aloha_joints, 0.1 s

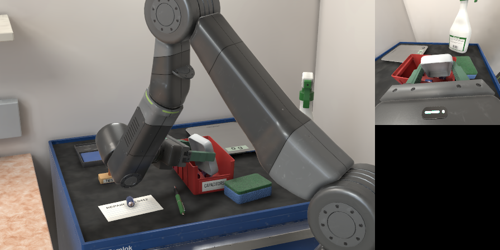R joints 54 56 92 -63 86 -29, 139 -499 961, -93 -24 -29, -25 97 0, 69. Torso joints 468. Camera 570 683 1492, -30 -89 -35, -95 32 -1
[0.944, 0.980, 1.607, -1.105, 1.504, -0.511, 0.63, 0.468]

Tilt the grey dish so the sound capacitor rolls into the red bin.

[0.944, 0.980, 1.608, -1.105, 1.504, -0.511, 0.58, 0.468]
